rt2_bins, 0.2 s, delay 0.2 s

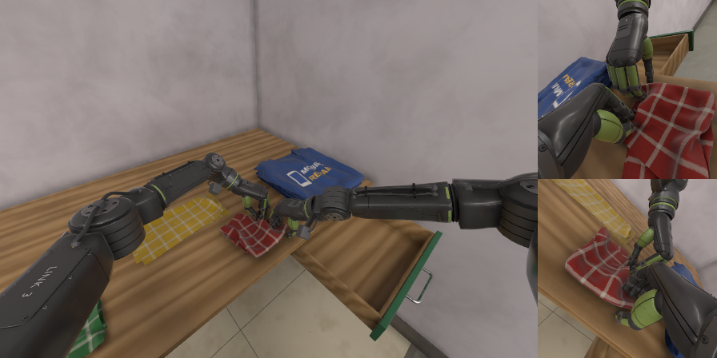R 528 -40 800, 10 13 -99, 62 76 16, 34, tips 15 21 125, 21 70 125, 4 68 125, -12 70 121, -28 69 109. L 579 28 802, -18 -18 -97, -10 98 -17, 0, tips 15 -36 124, 21 -51 126, 4 -48 126, -13 -47 122, -28 -49 109. Base. Head 0 36. Camera 110 -1 1296, 81 0 -59, 0 -100 0

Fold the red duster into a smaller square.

0 128 128 128 128 128 128 206 128 130 128 128 126 129 128 125 128 128 126 128 128 126 128 128 128 128 128 128 128 254 128 128 128 128 128 128 128 128 128 128 128 128 128 128 128 128 128 128 128 128
